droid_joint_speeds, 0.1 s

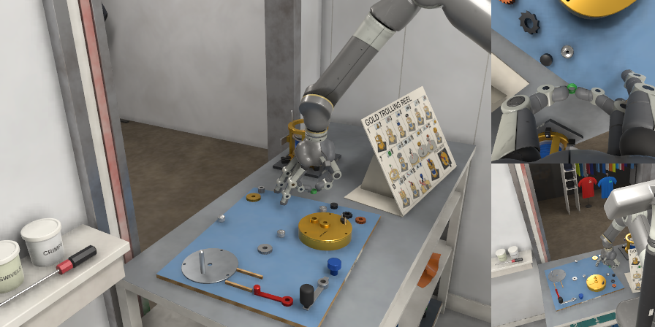R joints 3 49 8 96 -30 38 -34, 655 6 857, 7 -8 -99, 73 68 0, 10, tips 0 -19 158, 30 95 176, 0 14 160, -30 99 175. Torso joints 819. Base. Camera 105 1147 1522, 52 -75 -41, -83 -55 -4

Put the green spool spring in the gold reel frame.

[0.22, -0.20, 0.07, -0.03, 0.00, 0.26, -0.32, 1.00, 0.000, 0.000, 0.000, 0.000, 0.000, 0.000, 0.000, 0.000, 0.000, 0.000, -0.013, 0.005, 0.000, 0.000, 0.000, 0.00]
